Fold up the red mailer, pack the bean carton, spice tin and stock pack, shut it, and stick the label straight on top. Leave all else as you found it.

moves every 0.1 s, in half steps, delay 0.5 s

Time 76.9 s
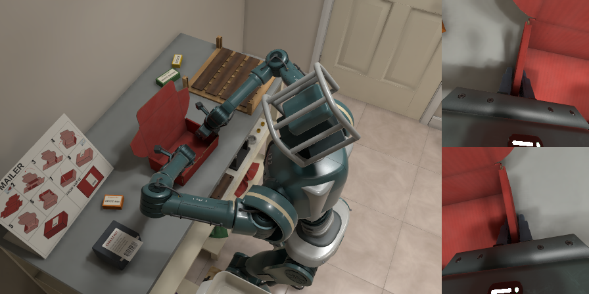C552 R486839536461586532554494584015e563763561 L451838486454585523554506584016e462758407

R501504504502502501500 L496504501
R501502503 L496504501499500504500
R501504504 L496506499
R501510504 L497512497
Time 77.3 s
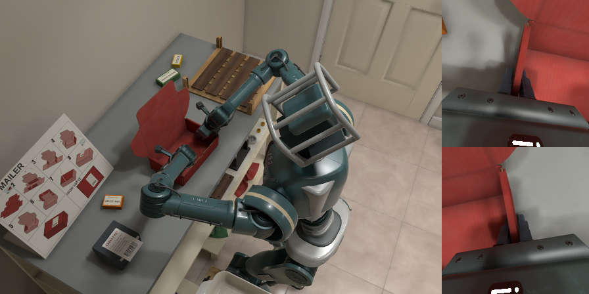C552 R485839536459585533554493584012e563763561 L451838486453585525554506584014e462758407

R503518505504500501503 L495520496
R503526505 L495528496
R503536505 L495536496
R503544505 L495546496
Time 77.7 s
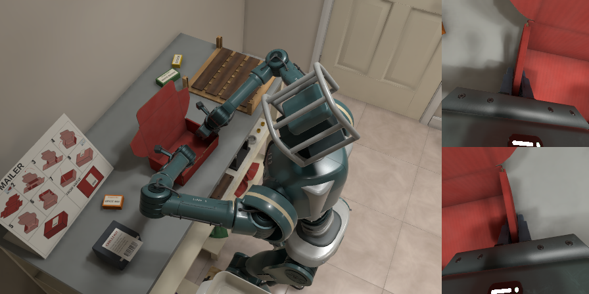C552 R486839536460585533555494584012e563763561 L451837486453585525555506584013e462758407

R503550505 L497552495
R503550505502500501500 L497552495
hold
R502548507 L495550496
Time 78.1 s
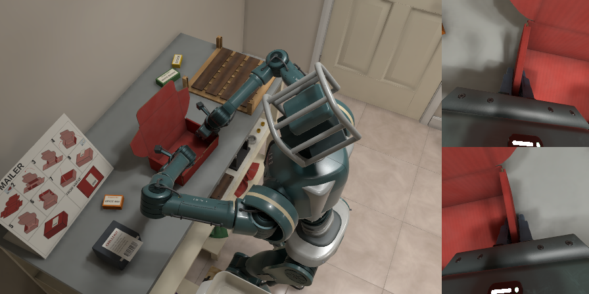C552 R485839537459585533555494584015e563763561 L451838486453584525555505584013e462758407

R502544507 L495546496
R501528509 L493530496
R501510509 L493512496
R501506509 L492508497
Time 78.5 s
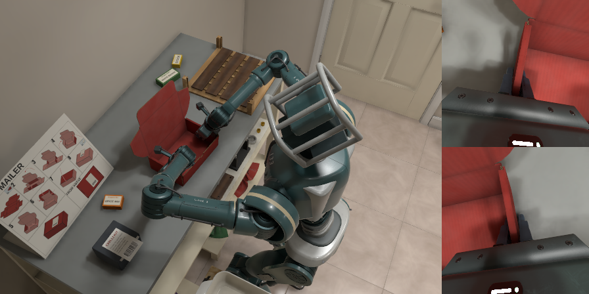C552 R486840536460586532554495584015e563764561 L451838486454585525555505584013e462759408

hold
R500510506
hold
R501510504503500503508
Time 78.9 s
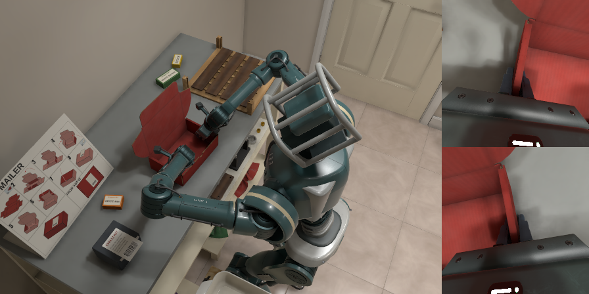C552 R486840536461587531554494584015e563763561 L451839486455586524555505584013e462759407

R498500506
R497486503502500501515
R500470500498500499500
R507458492492500497506
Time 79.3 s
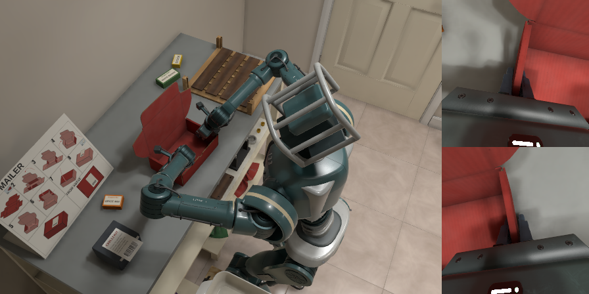C552 R486839537460585533555493583015e563763561 L451838486454586524554505584013e462759407

R516448489487500494500
R521440488483500488500
R523430487482500484500
R524428491482500484500
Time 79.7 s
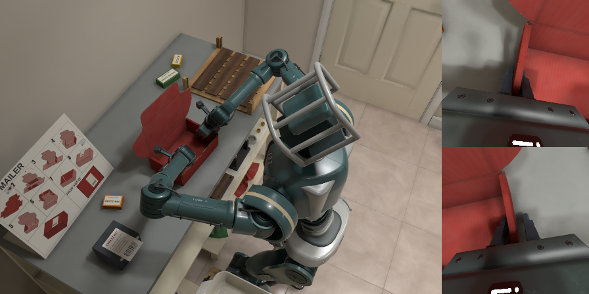C552 R486836537460585533555493583032e564762561 L451838486454585524555505584013e462758407

R531440521487500489500
R539462553494500494503
R544494570
R541520566500500500500
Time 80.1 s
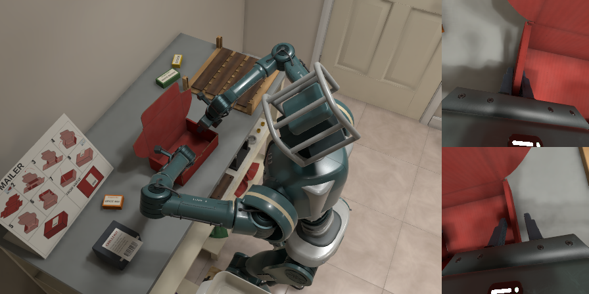C552 R490824534467591524555498584038e569755563 L451838486454585525555505584013e462758407

R526522542
R509510516
hold
hold
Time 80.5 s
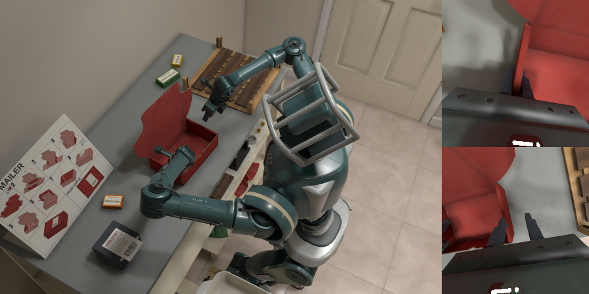C552 R498815543472594518555500584041e580752567 L451838486454585525555505584013e462758407

hold
hold
hold
hold
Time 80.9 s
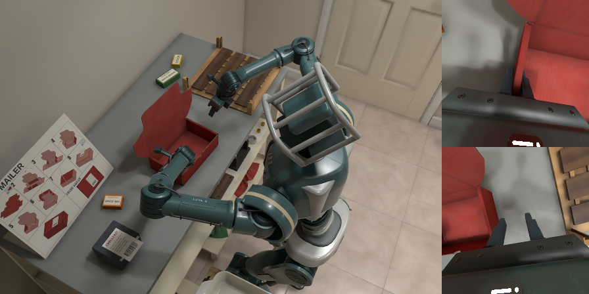C552 R501817548471594518555500584041e585754568 L451838486454585525555505584013e462758407

R498502499
R499502497
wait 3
L496504499498500506496
L496496501
Le502490507
L498496499
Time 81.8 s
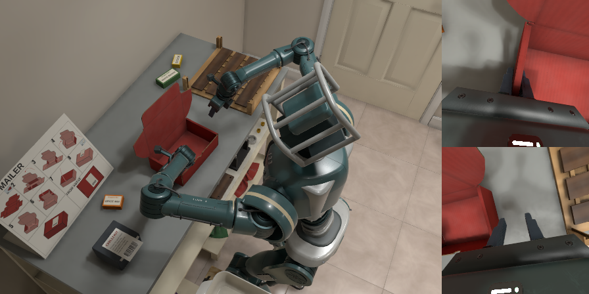C552 R501817548471594518555500584041e585754568 L451838486454585525555505584013e462758407

L502500501496498505500
L509502505496496505500
L520502511496492505500
L529502514496488505500
L540502520496486505500
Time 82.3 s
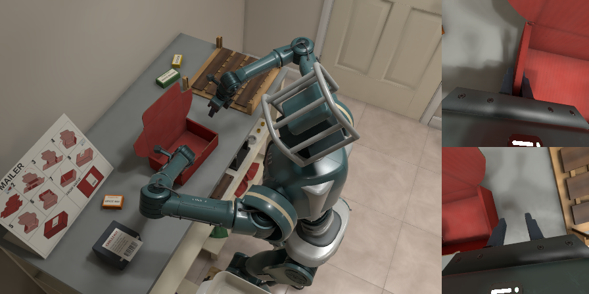C552 R501817548471594518555500584041e585754568 L451837486454585526555505583011e462757407

L547502524496484505500
L552502526496482505500
L554502527497480503500
L554502528497482503500
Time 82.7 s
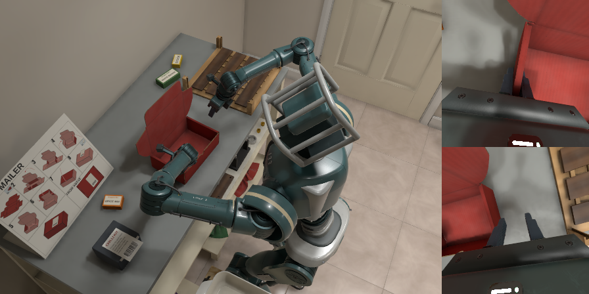C552 R501817548472594518555500584041e585754568 L455837488452585523551505586011e463758411

L552502528496482505500
L545500523496484505500
L538502519497488503500
L527502513497492503500
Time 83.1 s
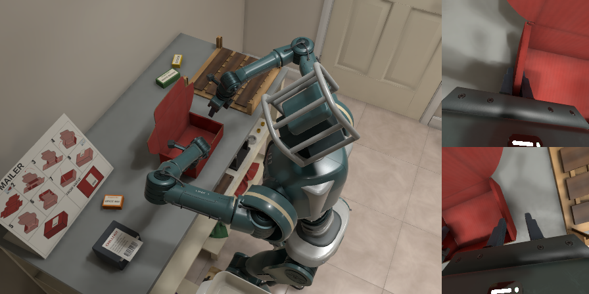C552 R501817548472594518555500584041e585754568 L465837493450585517540505592011e466759422

L518502508495494503500
L509502505
hold
hold
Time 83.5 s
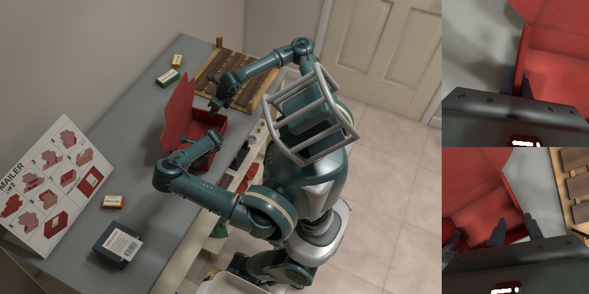C552 R501818548472594518555500584041e585754568 L473837498448585512530505595011e469761430

hold
L498494499496500505511
L497486501495500503521
L504474499496498499500
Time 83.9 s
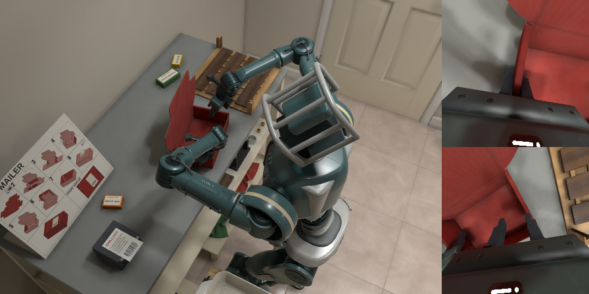C552 R501818548472594518555500584041e585754568 L477837500448585510527505596011e471762435

L514464496499498491513
L522450492501498485500
L525438489501500479503
L525430487499500477500
L518426485499498477504
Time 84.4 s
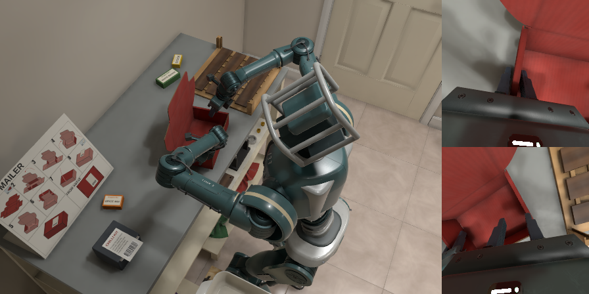C552 R501818548472594518555500584041e585754568 L476836500448585509527506596029e471760435

L492432468498496480500
L461442447496494486505
L439454435497494489500
L429462434497492489506
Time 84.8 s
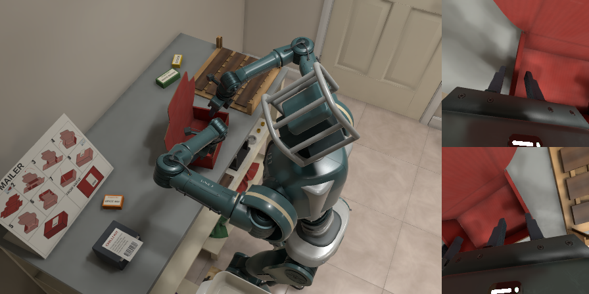C552 R501818548472594518555500584041e585754568 L481824498458590510527502596040e469754429

L424470437497492491500
L419478439495492490505
L417486441496492488500
L413494444497492489506e497506440
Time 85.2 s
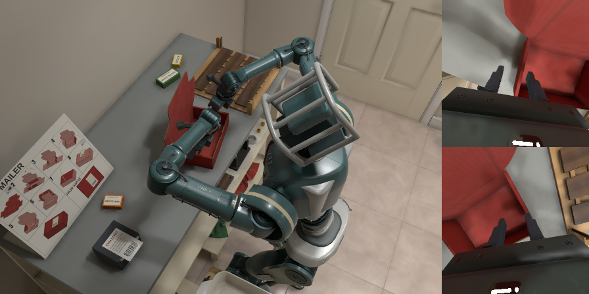C552 R501818548471594518555500584041e585754568 L478811490469595508524500597049e465750415

L412502447497492489500e499504451
L411506451497492489505e499510464
L412512454497492489500
L409518457497492489506
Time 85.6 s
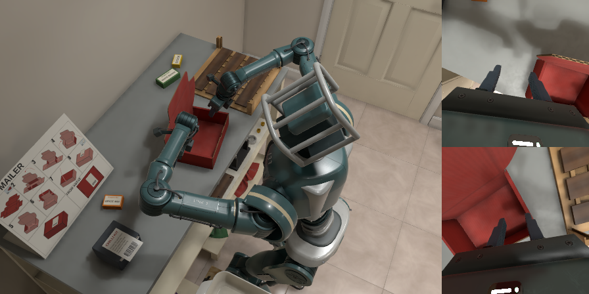C552 R501818548471594518555500584041e585754568 L462805477477597505519500598060e463750399

L410524461497494489500
L408530465499494489505
L411538470499494491500
L413544475499492491504
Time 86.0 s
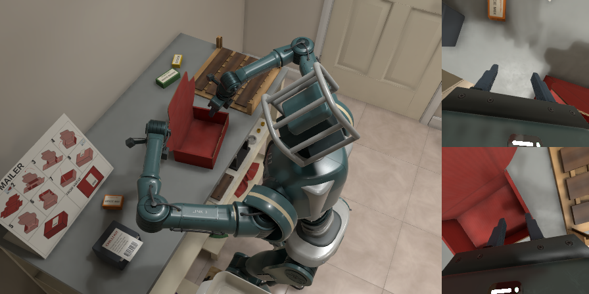C552 R501818548471594518555500584041e585755568 L443805466485599502514500599071e463752390

L415554482499494491500
L423556491498494493500
L453538497
L483514501
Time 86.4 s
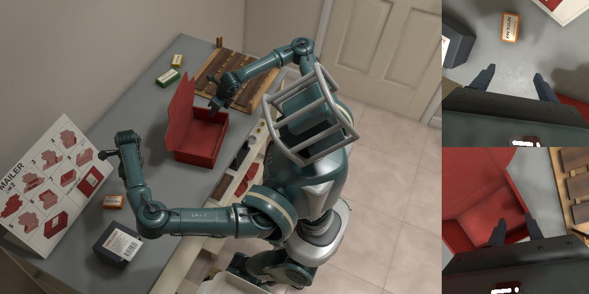C552 R501818548471594518555500584041e585754568 L424811457494600501509499600082e462757391

hold
hold
L499500502500500500500
hold
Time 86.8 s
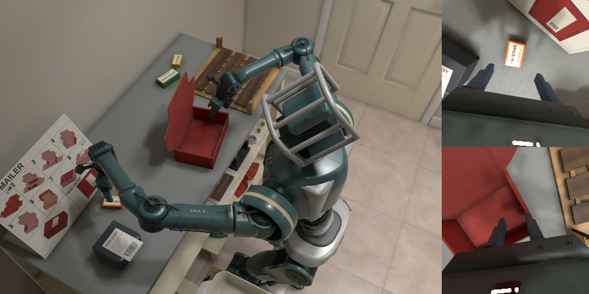C552 R501818548472594518555500584041e585754568 L408821454500600500504500600086e461763402

L500516500
L497546497
L496566494
L497566497
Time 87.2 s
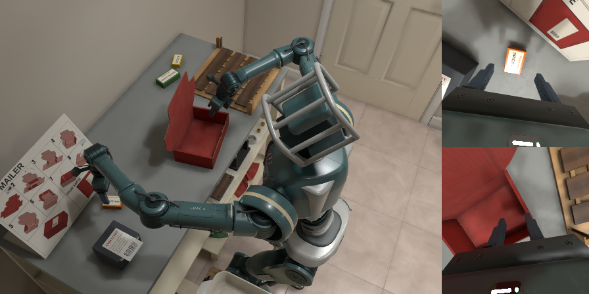C552 R501818548472594518555500584041e585754568 L407822453499600500504500600086e461763402

L500554500502500501491
L502542501
L501528498
hold
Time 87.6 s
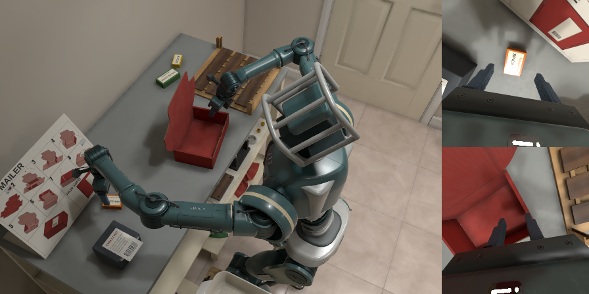C552 R501818548472594518555500584041e585754568 L406828453500600499504501600086e461767403

hold
L499500502
L500500500500500500465
L500500500
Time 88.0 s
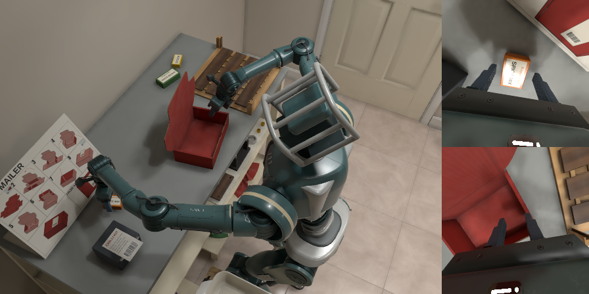C552 R501818548472594518555500584041e585754568 L406838453499600500504500600077e462772403

hold
hold
hold
hold
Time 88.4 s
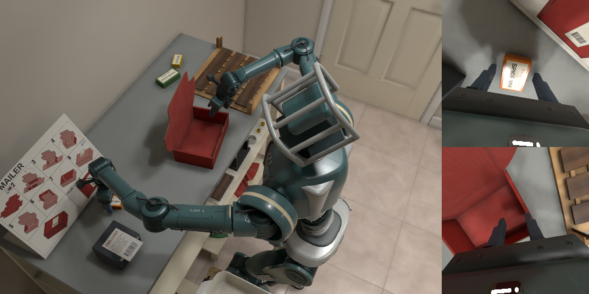C552 R501818548472594518555500584041e585754568 L406839453499600500504500600077e462772404

hold
L500500500500500500492
hold
hold
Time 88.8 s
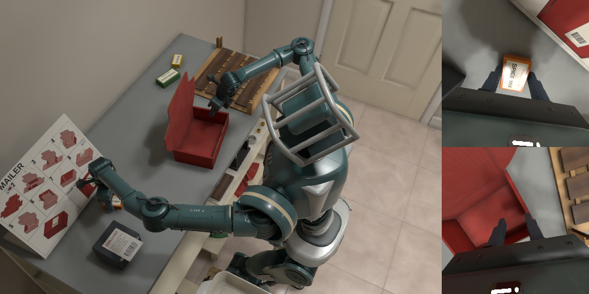C552 R501818548472594518555500584041e585754568 L406839453499600500504500600050e462772403

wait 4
L503498499
hold
hold
L500500500
hold
R504500506500504500505e503492499 L500498500
R526496536499530497500 L500482500
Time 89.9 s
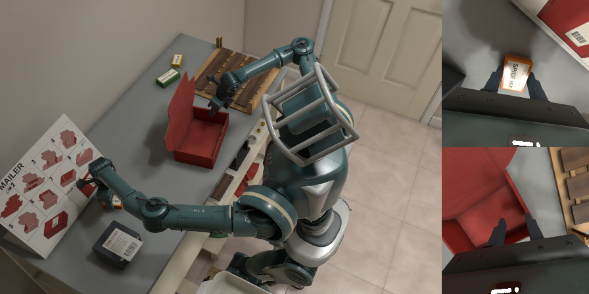C552 R501818548472594518555500584041e585754568 L407839453499600500504500600049e461772403

R547492568496558494505 L500462500
R560490585492572493500 L500440500
R564492587492574493505 L500428500
R564492585491576495500 L500416500
R563492584491576497505 L500408500
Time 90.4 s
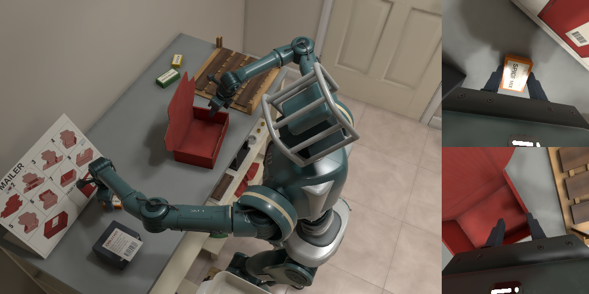C552 R503817551474594520561500579046e587753568 L406838452499600500504500600049e461771403

R561490583491574497500e535498501 L500404500
R561490583490574499505e534498501 L500404500498500499500
R559490581490574499500e532500500 L500404500
R559492581491574501505 L500404500
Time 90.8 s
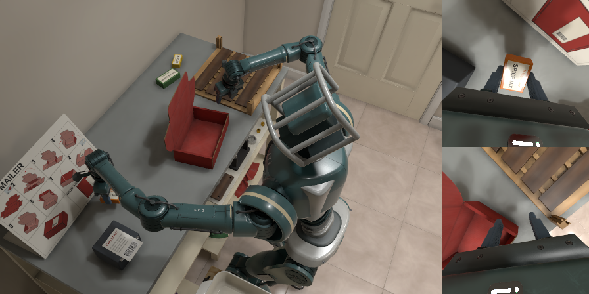C552 R516815568490596525593500537056e595754570 L406824453499600500504500600049e461765401

R558492580491572501500 L499406502
R559490581492574504505 L498410499
R559490583492574506500 L500440500
R557490582494574506505
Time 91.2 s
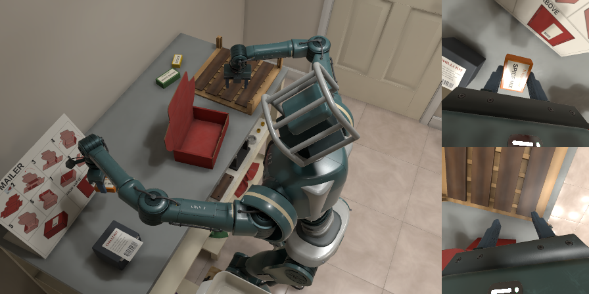C552 R529813586503598519599500483066e602755570 L407804452499600500505500600049e462755403

R555490582494574506500
R555492582496574507505
R555492582497574509500 L500500500
R554490583497574509505
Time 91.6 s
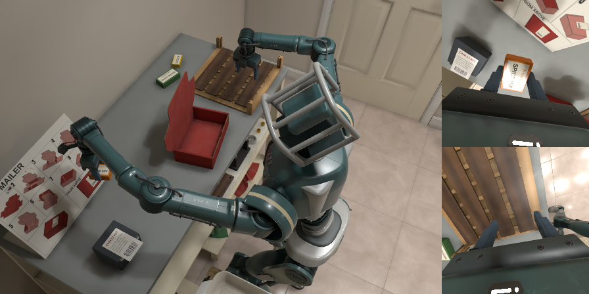C552 R541811603508599510576500435076e607756570 L407787453500600500505500600049e464748407

R554490583499574508500
R550490578499568508500
R532494551503544505500
hold
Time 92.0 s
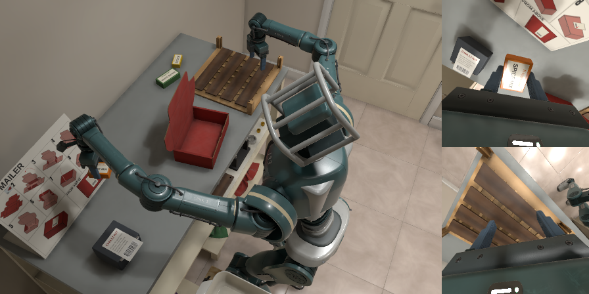C552 R552810619505600502532500405086e607757570 L407787452500600500505500600049e464748407

hold
hold
R499500502500500500500
hold
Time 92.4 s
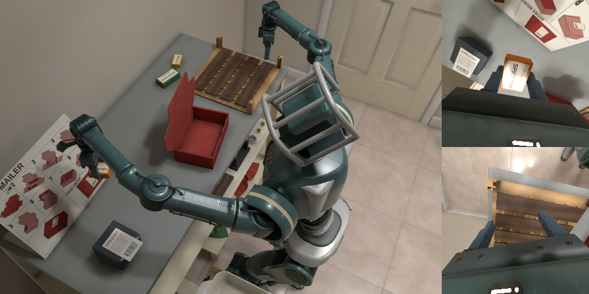C552 R562808634500600499487499401091e601758570 L407787453500600500505500600049e464748407

R500500500 B499499501
B498496506
B496493512
B494489519
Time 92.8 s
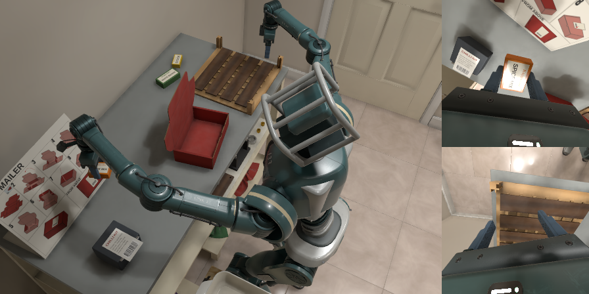C552 R562808635500600500486500401091e601758570 L407787453500600500505500600049e464748407

B491485525
B489480531
B488477537
B486474542
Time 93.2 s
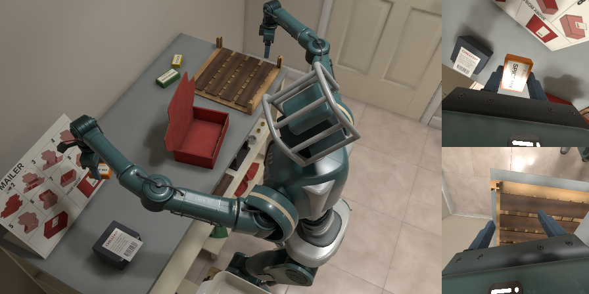C552 R560808635500600500488500401091e600758571 L408787450500600500503500600049e466748406

B485471547
B483468551
B482465556
B481463559
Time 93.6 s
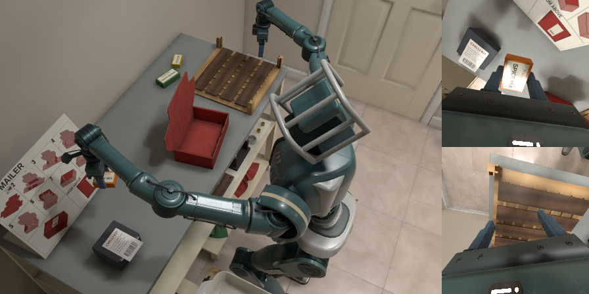C552 R551808637500600500496500400091e597758577 L415787440500600500495500600049e477748401

B480461562
B480460564
B479459566
B479459567
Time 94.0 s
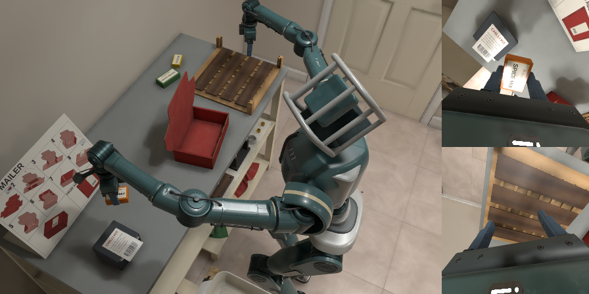C552 R535808638500600500511500401091e589758585 L429787423500600500480500598049e496748393

B479458567
B479458566
B479459565
B480460564
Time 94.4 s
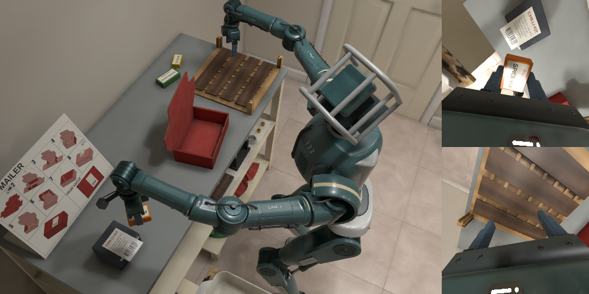C552 R515808636500600500529500404091e577758594 L450787405500600500462500593049e521748389

B481462562
B481464559
B482466556
B483468552
